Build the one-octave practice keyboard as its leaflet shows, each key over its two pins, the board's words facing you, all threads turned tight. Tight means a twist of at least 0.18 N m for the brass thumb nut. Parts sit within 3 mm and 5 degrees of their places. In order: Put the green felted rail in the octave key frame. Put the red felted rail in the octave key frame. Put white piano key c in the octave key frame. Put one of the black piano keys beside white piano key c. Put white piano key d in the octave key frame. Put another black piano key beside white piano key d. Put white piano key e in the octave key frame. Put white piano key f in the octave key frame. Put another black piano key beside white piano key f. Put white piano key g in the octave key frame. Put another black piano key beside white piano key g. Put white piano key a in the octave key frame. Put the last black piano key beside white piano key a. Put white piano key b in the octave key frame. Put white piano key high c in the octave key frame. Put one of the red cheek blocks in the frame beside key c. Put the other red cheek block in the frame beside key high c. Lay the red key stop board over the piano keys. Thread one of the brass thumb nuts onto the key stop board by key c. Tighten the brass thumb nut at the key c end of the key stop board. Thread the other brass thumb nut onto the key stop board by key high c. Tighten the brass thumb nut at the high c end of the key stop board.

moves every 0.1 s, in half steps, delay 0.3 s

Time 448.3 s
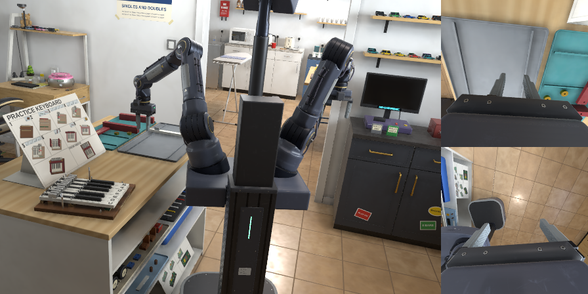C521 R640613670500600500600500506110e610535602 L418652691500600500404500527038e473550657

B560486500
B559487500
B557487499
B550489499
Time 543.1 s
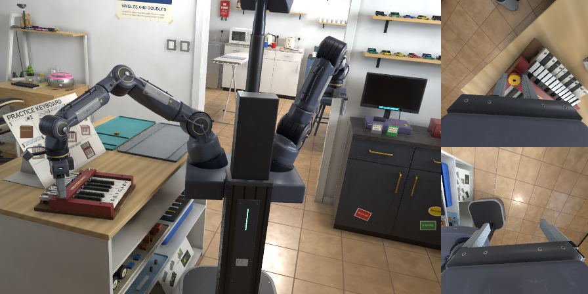C521 R638613680500600500600500505110e608535611 L381658527503600499428502569032e415574593

L502498500498396500500
L502498500496396501500
L502498500496396501500
L502498500498396500500
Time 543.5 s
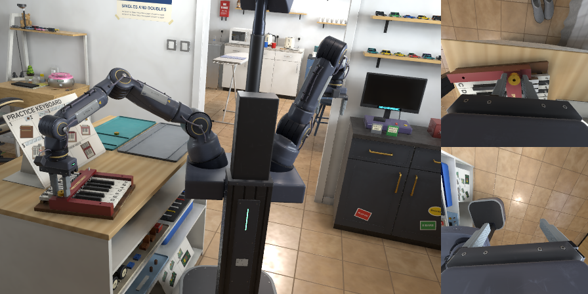C521 R638613680500600500600500505110e608535611 L381658528503600500400503508032e412578595

L500498500498396502500
L500500502496394503500
L502500502496394501500
L502498500498396500500
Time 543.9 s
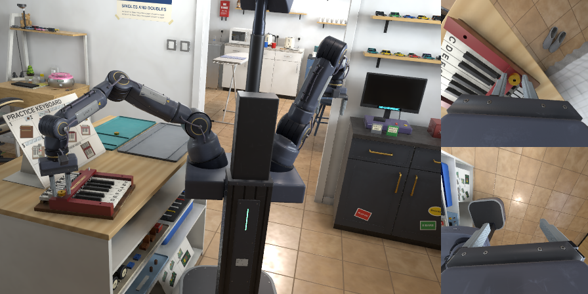C521 R638613680500600500600500505110e608535611 L381658527502600500430502429032e410581597

L502498500498400500500
L502498500498434500500
hold
L502498500500496500500
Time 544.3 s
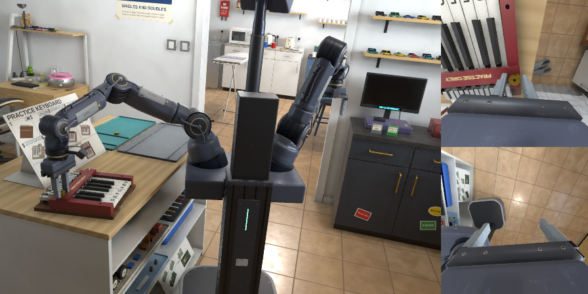C521 R638613680500600500600500505110e608535611 L381658527503600500500500400032e409583598

L502498500500500500468
hold
hold
hold
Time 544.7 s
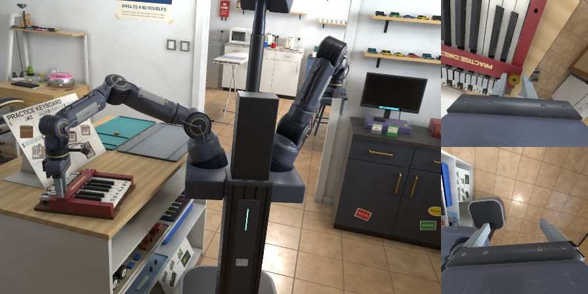C521 R638613680500600500600500505110e608535611 L381658527503600500512499401032e409584599

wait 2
L500498500500504500500
L500500500500542500500
L502500500502584500500
L502500500502606500500
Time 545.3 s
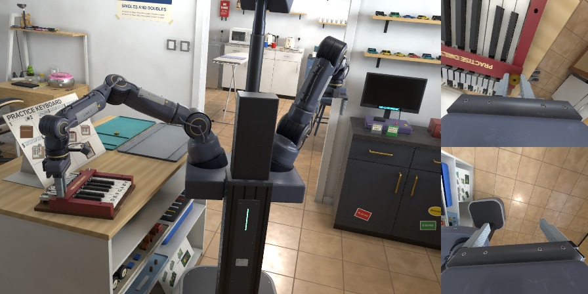C521 R638613680500600500600500505110e608535611 L381658528503600500510500401023e409584599

L502500500504608499500
L502500500504610499500e507490491
L502500500504610499500
L502500500504610497500
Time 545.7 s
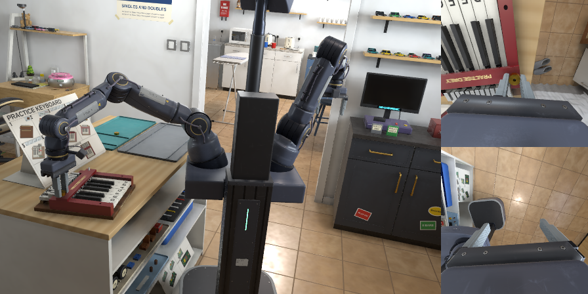C521 R638613680500600500600500505110e608535611 L381658528502600499451500413023e411580597

L502500500504610497500
L502500500504612497500
L502500500504612497500
L502500500504608497500
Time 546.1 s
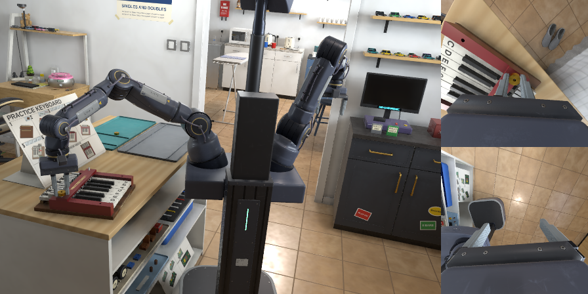C521 R638613680500600500600500505110e608535611 L381658527502600499401502487023e413577595

L502500500504610497500
L502500500502612500500
L502500500502610500500
L502500500504610499500
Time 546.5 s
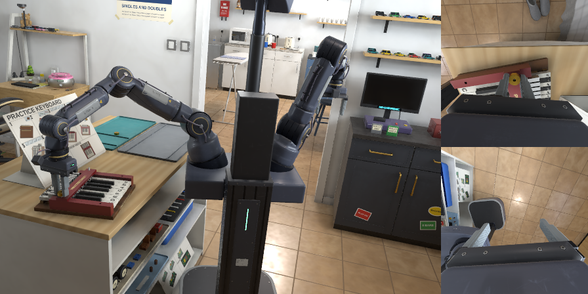C521 R638613680500600500600500505110e608535611 L381658527502600500417502556023e415574592

L502500500504612499500
L504500499502610500500e509492493
L504500499502610500500
L504500499504608497500
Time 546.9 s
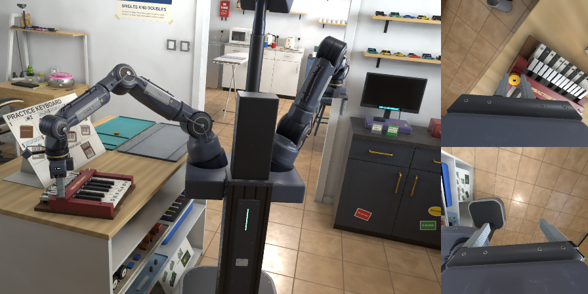C521 R638613680500600500600500505110e608535611 L381658528502600500496500600023e418571590

L504500499504612497500
L502498500504610499500
L502498500504610499500e503498495
L502498500504610499500
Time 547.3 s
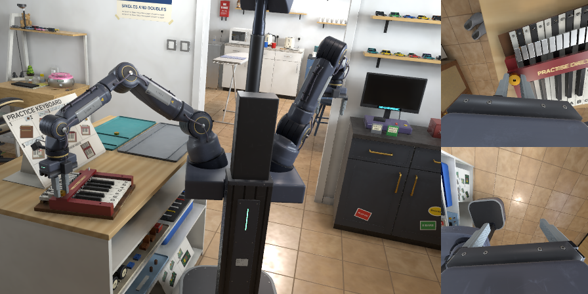C521 R638613680500600500600500505110e608535611 L381659528502600499563499577023e420569588

L502498498502606498500
L502498498502568498500
L502498498500524500500
hold
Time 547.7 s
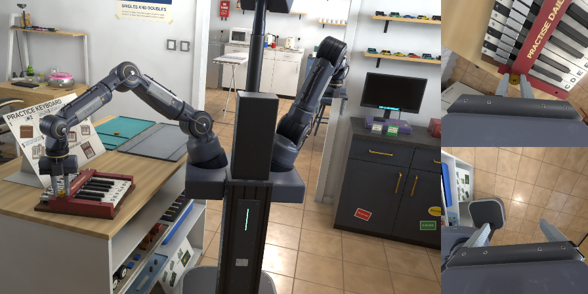C521 R638613680500600500600500505110e608535611 L381659528502600500600498506023e422568586

L502498498500500500500
hold
L502498500500500500500
hold
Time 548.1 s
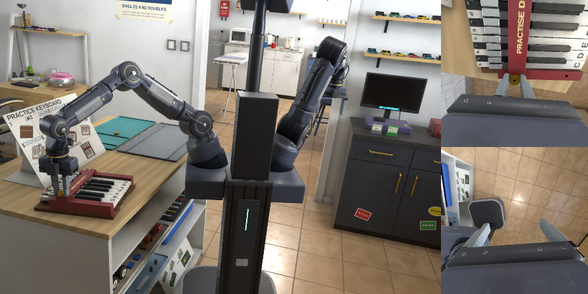C521 R638613680500600500600500505110e608535611 L381659528502600500599498485023e422568585

hold
hold
L502498500500500500500
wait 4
L502498500500500500510
L502498500500500500509
hold
hold
L500500502498476500500
